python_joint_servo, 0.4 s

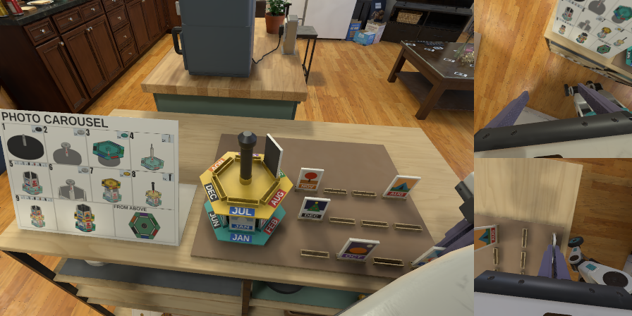R joints 102 136 -106 133 -101 90 -59, 147 -500 892, 0 0 -100, -84 54 0, 5. L joints -15 132 29 95 131 -94 23, 403 362 1175, 0 0 -100, 0 -100 0, 128. Torso joints 376. Base. Head -26 44. Camera 144 -36 1349, 65 -32 -69, -44 -90 0
right.servo_j([1.773, 2.367, -1.844, 2.318, -1.764, 1.572, -1.032])
right.gripper.move(0.005)
left.servo_j([-0.261, 2.300, 0.505, 1.666, 2.283, -1.632, 0.404])
left.gripper.move(0.128)
torso.move(0.376)
base.move(0.000, 0.000, 0.000)
head.move(-0.454, 0.767)

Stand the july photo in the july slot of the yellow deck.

right.servo_j([1.757, 2.354, -1.721, 2.338, -1.676, 1.649, -1.012])
right.gripper.move(0.000)
